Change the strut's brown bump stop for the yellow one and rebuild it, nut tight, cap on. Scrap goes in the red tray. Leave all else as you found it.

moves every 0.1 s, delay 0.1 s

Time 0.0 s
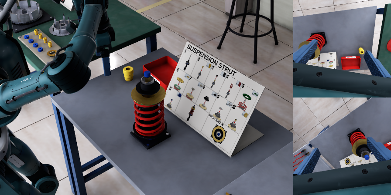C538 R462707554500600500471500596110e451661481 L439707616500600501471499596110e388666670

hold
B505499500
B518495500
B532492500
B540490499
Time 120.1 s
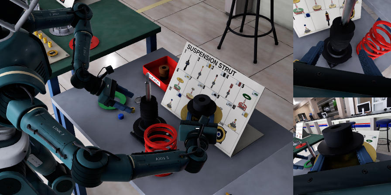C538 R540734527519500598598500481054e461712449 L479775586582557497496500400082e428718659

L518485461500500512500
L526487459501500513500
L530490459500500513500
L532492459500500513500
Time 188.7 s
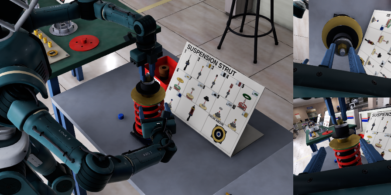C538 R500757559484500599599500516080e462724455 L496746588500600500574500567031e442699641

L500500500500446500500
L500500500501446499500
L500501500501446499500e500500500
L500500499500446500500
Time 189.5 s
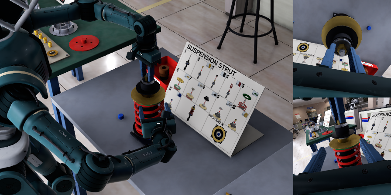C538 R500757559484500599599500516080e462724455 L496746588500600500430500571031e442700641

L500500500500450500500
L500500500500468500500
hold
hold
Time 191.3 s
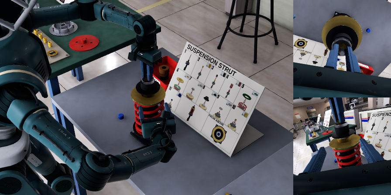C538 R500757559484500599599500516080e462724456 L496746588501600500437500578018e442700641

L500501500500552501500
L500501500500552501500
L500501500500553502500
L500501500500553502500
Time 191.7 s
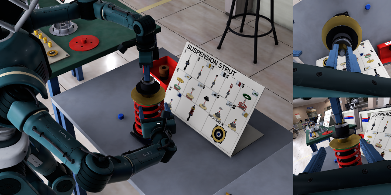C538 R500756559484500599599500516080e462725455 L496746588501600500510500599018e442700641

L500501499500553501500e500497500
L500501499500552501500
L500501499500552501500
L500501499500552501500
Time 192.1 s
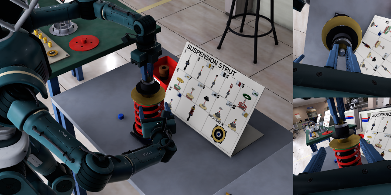C538 R500756559484500599599500516080e462724455 L496746588500600500578500563018e442699641

L500501499500552501500
L500501499499553501500e501498500
L500501499499553501500
L500500499500552501500
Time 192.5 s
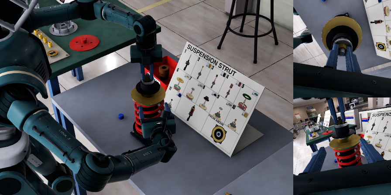C538 R500756559484500599599500516080e462724455 L496746588501600500600499491018e442699641

L499500499500552501500
L499500499500552501500
L499500499500552502500e501499499
L499500499500552502500
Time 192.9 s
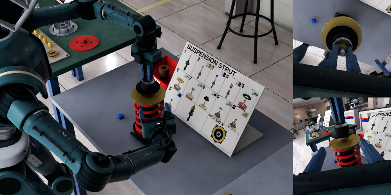C538 R500757559484500599599500516080e462724455 L496746588501600500564499424018e442699641

L499500499500553502500
L499500499500553501500e501499500
L499500499500553501500
L499500500500541501500
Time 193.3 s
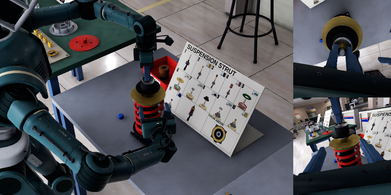C538 R500756559484500599599500516080e462724455 L496746588501600500493500400018e442699641

L499500500500521501500
hold
hold
L500500499500502500519
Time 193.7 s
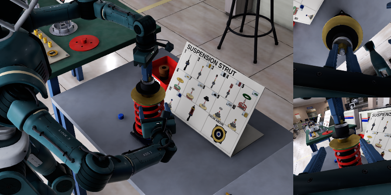C538 R500757559484500599599500516080e462724455 L496746588500600500458500409019e442699641

hold
hold
hold
L500498501
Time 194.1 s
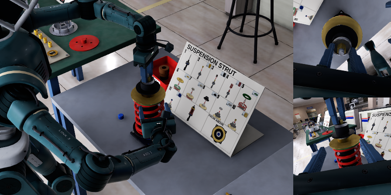C538 R500757559484500599599500516080e462724455 L496746588500600500456500410038e442699641

L500488501
L500478501
L497478503500499500500e498486503
L491486507500497500500
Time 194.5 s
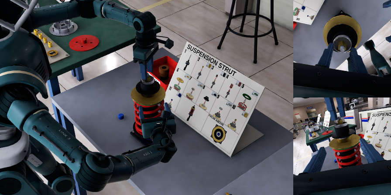C538 R500757559484500599599500516080e462724455 L496741588501600500456500410038e442697641

L481497516500495500500
L472507524500493500500
L467519529500491500500
L466527529500491500500
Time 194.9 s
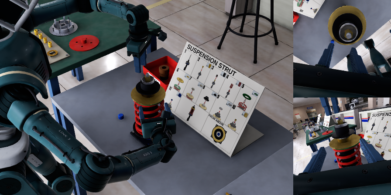C538 R500757559484500599599500516080e462724455 L489739595501600500462500407038e438696650

L468535527500491501500
L472540524500490501500e474518527
L476544520500490501500e476518522
L480546517500491500500e479521516
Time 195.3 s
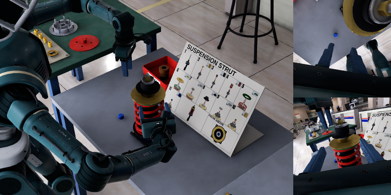C538 R500756559484500599599500516080e462724455 L476753607500600500476500403038e426704664

L483549514500491500500e482521512
L486551511500491500500
L489552509500490500500
L491552507500490500500
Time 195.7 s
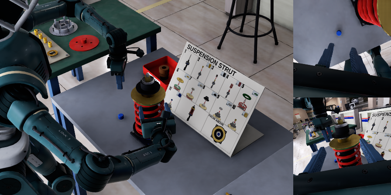C538 R500757559484500599599500516080e462724455 L468775613500600500490500401038e419713670

L494553505500491500500
L496552504500491500500
L497546502500492500500
L499537501500493499500
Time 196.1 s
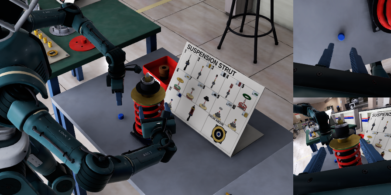C538 R500756559484500599599500516080e462724455 L466798616500600500505500400038e415723669

L499522500
L500507500
hold
hold
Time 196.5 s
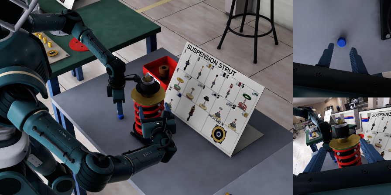C538 R500756559484500599599500516080e462724455 L465808616501600500511500401038e415729667

L500510501
L500522501
L500526501
L500522501
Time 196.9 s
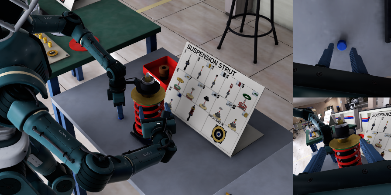C538 R500757559484500599599500516080e462724455 L465814616500600500511500401038e415731666

L500514500
hold
L500500500
hold
L500500500500500501475
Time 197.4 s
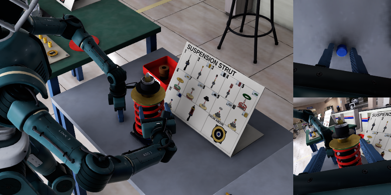C538 R500757559484500599599500516080e462724455 L465819617501600500511500401038e415733664

hold
L500500500
hold
hold
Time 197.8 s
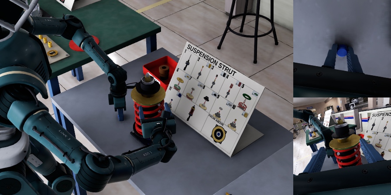C538 R500757559484500599599500516080e462724455 L465819617500600500511500401023e415733664

hold
L500498500
L500486500
L501471500
L502458499e502478510
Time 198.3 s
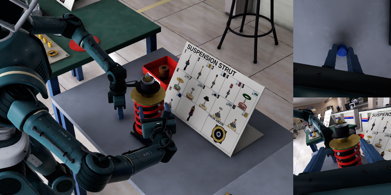C538 R500757559484500599599500516080e462724455 L465815617500600500511500401023e415732665

L503450498
L504446497
L506446495500499500500
L508446494
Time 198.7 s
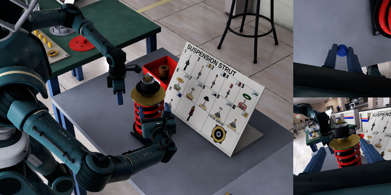C538 R500757559484500599599500516080e462724455 L467793615500600500511500401023e416723669

L510447492
L513448489
L515449487
L518451485e521474487
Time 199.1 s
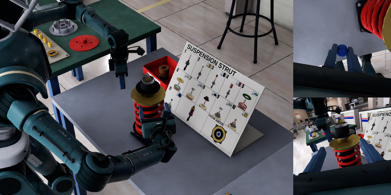C538 R500757559484500599599500516080e462724455 L471770611500600500511500401023e420714669

L521452483501500500500e523474483
L524454480
L527458477
L530463474
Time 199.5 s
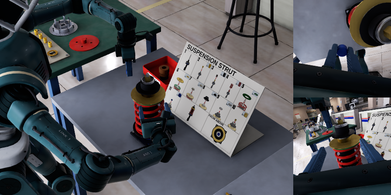C538 R500757559484500599599500516080e462724455 L480749603500600500511500401023e429703661

L532467473
L531475474
L527485477
L518499484
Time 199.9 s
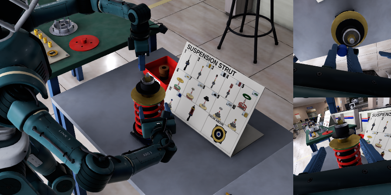C538 R500757559484500599599500516080e462724455 L493737591500600500511500401023e440696646

L509510492
L503510498
hold
hold
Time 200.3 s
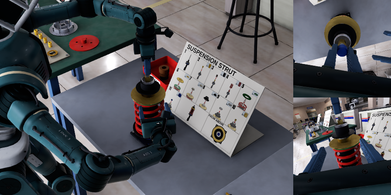C538 R500757559484500599599500516080e462724455 L496739588500600500511500401023e443696640

hold
L501502500
L501504500
L500509500
L500512500
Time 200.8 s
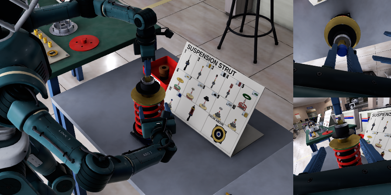C538 R500757559484500599599500516080e462724455 L497740588500600500511500401023e443697640

L500509500
hold
hold
L501501500500500500510
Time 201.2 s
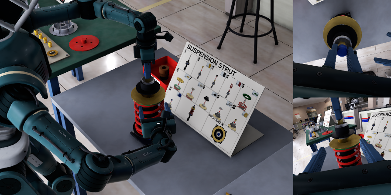C538 R500756559484500599599500516080e462724455 L496743588500600500511500401023e443698640

L501501500500500500508
hold
hold
L500498500
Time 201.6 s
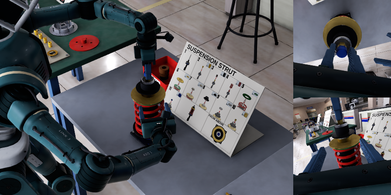C538 R500757559484500599599500516080e462724455 L497743588500600500511500401031e443699640

L499490500e500492500
L499483500e498488502
L499487500
L500495500
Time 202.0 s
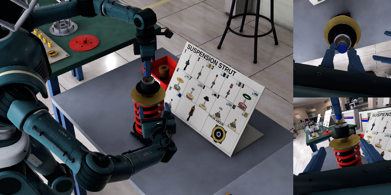C538 R500756559484500599599500516080e462724455 L496739588500600500511500401031e443696640

hold
hold
L500500500500500500469
hold
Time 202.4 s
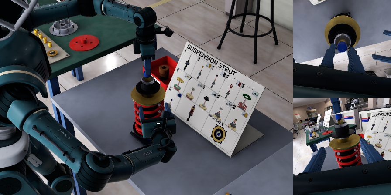C538 R500757559484500599599500516080e462724456 L496738588500600500511500401031e443695640

hold
hold
hold
hold
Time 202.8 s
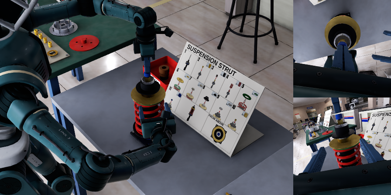C538 R500757559484500599599500516080e462724455 L496738588500600500511500401000e443695640

hold
L500503500
L500506500
L500505500
hold
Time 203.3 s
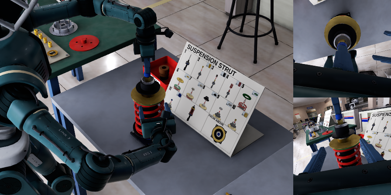C538 R500756559484500599599500516080e462724455 L496739588500600500511500401000e443696640

hold
L500506500
L500509500
L500513500
L500517500
L500518500
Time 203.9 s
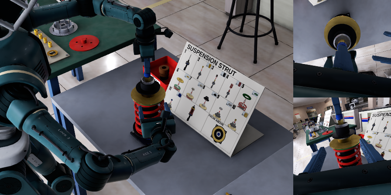C538 R500756559484500599599500516080e462724456 L496739588501600500511500401000e443696640

L500519500
L500520500
L500519500
L500515500
L500510500
L500506500
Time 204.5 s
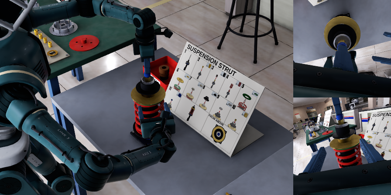C538 R500756559484500599599500516080e462724456 L496739588501600500511500401000e443696640

L500502500
hold
hold
R502497492 L500491500500500500540
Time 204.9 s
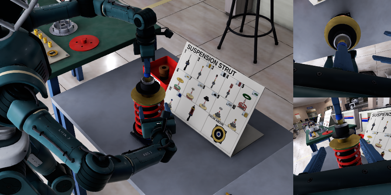C538 R500757559484500599599500516080e462724455 L496739588500600500511500401000e443696640

R503494484 L499482500500500500540
R504490476 L494477500500500500540
R505488473 L487480502500500500540
R505489475 L477487504500500500540e489490519
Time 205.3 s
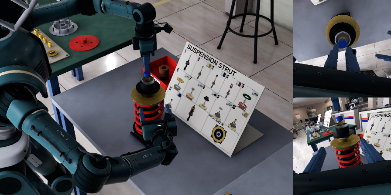C538 R501754552484500599599500516080e460722452 L495733588500600500511500401022e442693640

R504491480 L467494505500500500539e485486525
R502495489 L460497506e483490527
L459497506e482496527
L464498505
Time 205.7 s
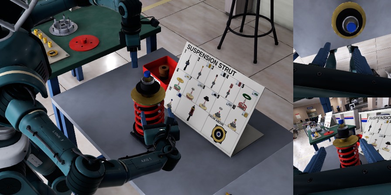C538 R503750544484500599599500516080e458719448 L482729590501600500511500401058e437689650

L473498504
L485499502
hold
hold
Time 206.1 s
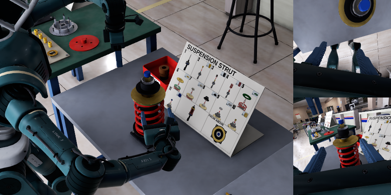C538 R503750544484500599599500516080e458719448 L471728593501600500511500401070e433688656

hold
hold
R500500499
R500501499
hold
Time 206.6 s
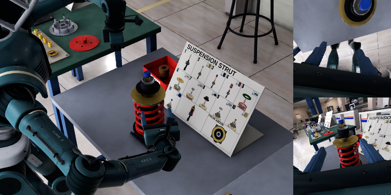C538 R503750544484500599599500516080e458719448 L471728592500600500511500401070e433688656

hold
hold
hold
hold
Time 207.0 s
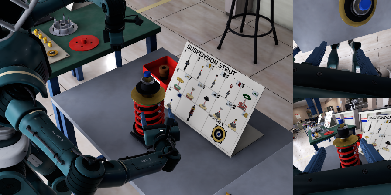C538 R503750544484500599599500516080e458719448 L471728592500600500511500401070e433688656

hold
hold
hold
hold
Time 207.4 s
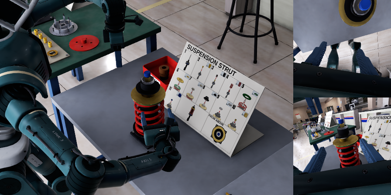C538 R503750544484500599599500516080e458719448 L471728592500600500511500401070e433688656

done
